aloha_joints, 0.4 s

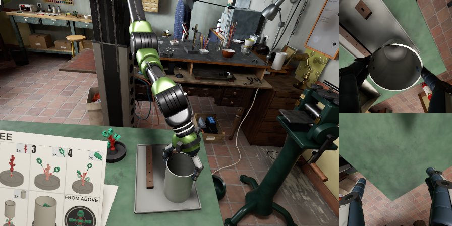R joints 0 65 13 13 -115 19, 701 -196 203, 0 0 -100, 95 -31 1, 126, tips 0 -75 146, 12 74 147, -12 74 147. L joints 34 45 41 -24 -53 -140, 640 638 140, 0 -1 -100, 42 91 -1, 91, tips 0 54 145, 12 -54 147, -12 -54 147. Torso joints 783. Base. Camera 1060 661 631, -82 -16 -56, -25 97 9
[0.592, 0.790, 0.714, -0.421, -0.925, -2.445, 0.72, 0.000, 0.054, 0.145, 0.012, -0.054, 0.147, -0.012, -0.054, 0.147, -0.001, 1.133, 0.219, 0.221, -2.007, 0.340, 1.00, 0.000, -0.075, 0.146, 0.012, 0.074, 0.147, -0.012, 0.074, 0.147, 0.783, 0.000, 0.000, 0.000]

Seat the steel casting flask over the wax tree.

[0.556, 0.690, 1.038, -0.370, -1.140, -2.549, 0.61, 0.000, 0.018, 0.141, 0.012, -0.025, 0.145, -0.012, -0.024, 0.145, 0.000, 1.131, 0.223, 0.221, -2.009, 0.339, 1.00, 0.000, -0.075, 0.146, 0.012, 0.074, 0.147, -0.012, 0.074, 0.147, 0.783, 0.000, 0.000, 0.000]
